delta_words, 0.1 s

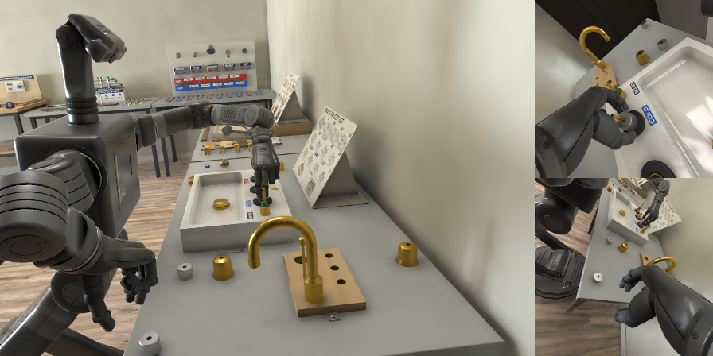R -228 340 452, 0 100 1, 30 -1 95, 42, tips 15 18 124, 24 76 125, 6 76 125, -10 40 66, -22 39 60. L -42 405 1051, -1 100 0, -11 -1 99, 42, tips 15 -18 124, 24 -75 125, 6 -75 125, -10 -40 63, -22 -38 56. Base. Camera 519, -2 33 94, 100 6 0

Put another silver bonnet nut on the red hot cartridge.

R right 0 tipaway 0 close 1t500500500i500499500m500500500r500500500l500500500 L right 1 up 28 tipaway 0 close 1t499500500i501500500m500500500r500500503l501501501 B500500500
